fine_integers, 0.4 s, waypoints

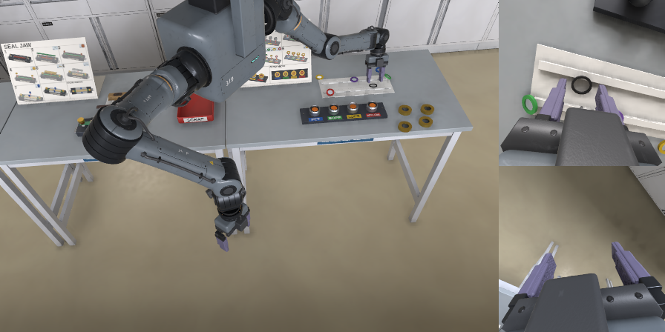R 322 -382 234, 0 0 -100, 0 -100 0, 94. L 274 751 49, 18 -20 -96, -73 -68 1, 50. Base. Camera 764 -785 1265, -42 48 -77, 80 60 -6
32241,-38164,23397,-31411,-2,-3,9400,27382,75132,4855,27529,-11930,3718,4997,0,0,0

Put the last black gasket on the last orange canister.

32233,-38175,23402,-31414,-4,-1,9400,27245,75090,2277,27543,-11911,3593,4997,2,6,0
